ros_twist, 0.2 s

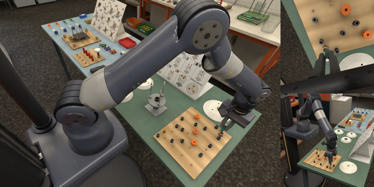R 527 -297 75, -1 0 -100, 1 100 0, 13. Base. Camera 11 -330 644, 45 52 -72, 77 -64 2

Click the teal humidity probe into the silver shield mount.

twist: {linear: {x: -0.062, y: 0.146, z: 0.149}, angular: {x: 0.00, y: 0.00, z: 0.00}}
gripper: {position: 0.000}
cmd_vel: {linear: {x: 0.000, y: 0.000}, angular: {z: 0.00}}
